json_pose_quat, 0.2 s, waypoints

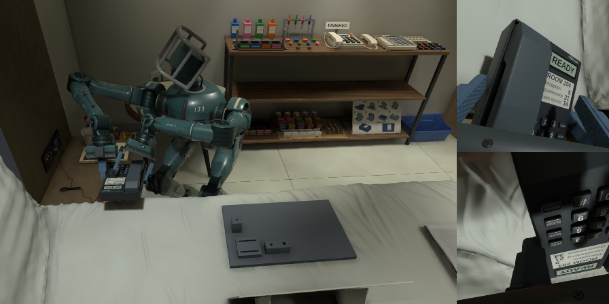R 504 -184 683, 51 24 -83, -39 92 2, 0. L 473 -78 711, 69 -10 -71, 38 -79 48, 110. Base. Camera 1317 562 1547, -78 -23 -59, -32 95 4
{"right": {"position": [0.504, -0.184, 0.683], "rotation": [0.287, -0.189, 0.937, 0.070], "gripper": 0.000}, "left": {"position": [0.473, -0.078, 0.711], "rotation": [0.167, 0.882, 0.278, 0.341], "gripper": 0.110}, "base": [0.000, 0.000, 0.000]}

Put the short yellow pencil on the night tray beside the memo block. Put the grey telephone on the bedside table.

{"right": {"position": [0.510, -0.162, 0.685], "rotation": [0.285, -0.210, 0.931, 0.089]}, "left": {"position": [0.481, -0.074, 0.715], "rotation": [0.188, 0.872, 0.290, 0.346]}, "base": [-0.004, 0.002, -0.023]}
